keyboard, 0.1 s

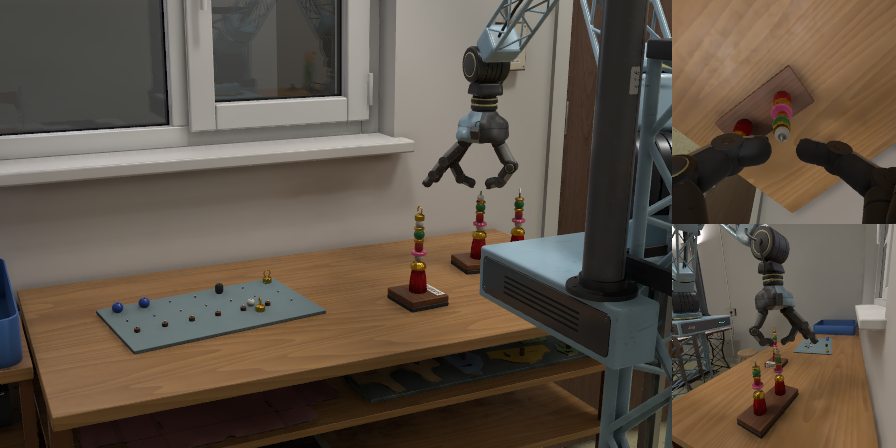R 331 433 1936, -1 100 0, -92 0 39, 22, tips 0 -24 158, 30 117 164, 0 21 160, -30 115 164. Base. Camera 629, 0 26 97, 100 0 0

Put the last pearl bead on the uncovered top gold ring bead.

> a11 r5 s6 q1 z6
